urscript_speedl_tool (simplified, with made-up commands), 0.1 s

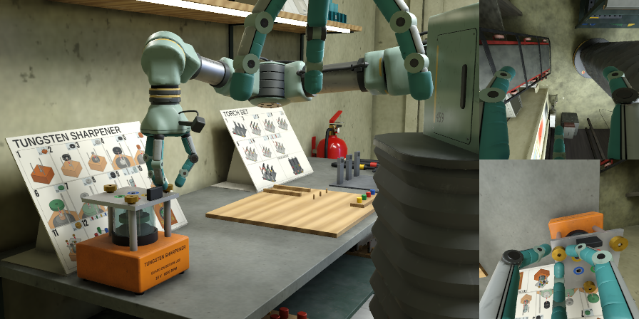R -142 210 1054, 0 100 0, -95 -1 -32, 28, tips 0 -23 147, 18 10 146, -19 11 147. L 74 11 489, 0 100 0, 2 0 100, 142, tips 0 82 147, 71 -41 147, -71 -41 147. Base. Camera 397, 0 16 99, 100 0 0

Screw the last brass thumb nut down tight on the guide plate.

right: speedl(in_tool([0.001, 0.002, -0.021, 0.00, 0.00, 0.00]), a=5)
right: rq_move(205)
right: set_thumb([0.000, 0.000, 0.000])
right: set_index([0.000, 0.000, 0.000])
right: set_middle([0.000, 0.000, 0.000])
left: speedl(in_tool([0.000, 0.000, 0.000, 0.00, 0.00, 0.00]), a=5)
left: rq_move(0)
left: set_thumb([0.000, 0.000, 0.000])
left: set_index([0.000, 0.000, 0.000])
left: set_middle([0.000, 0.000, 0.000])
set_base([0.000, 0.000, 0.00])
